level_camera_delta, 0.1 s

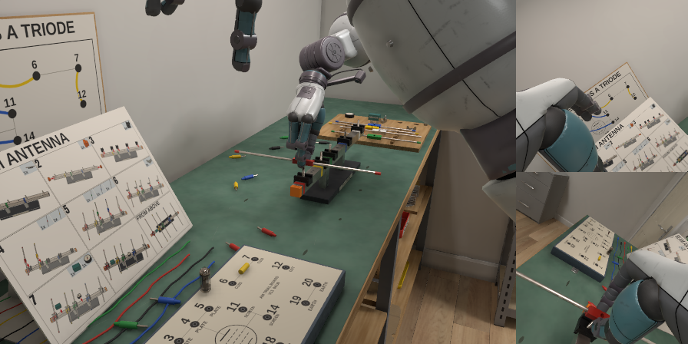R 103 354 986, -6 99 -12, -47 -13 -87, 0, tips 21 44 153, 24 73 154, 9 56 79. L -71 45 607, -34 91 25, 72 42 -54, 119, tips 21 14 152, 30 -130 154, 6 -130 154. Base. Camera 498, 0 37 93, 100 0 0

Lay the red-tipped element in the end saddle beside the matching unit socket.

R500503499503503498499t502511497i502490497m500500500 L500500500t500500500
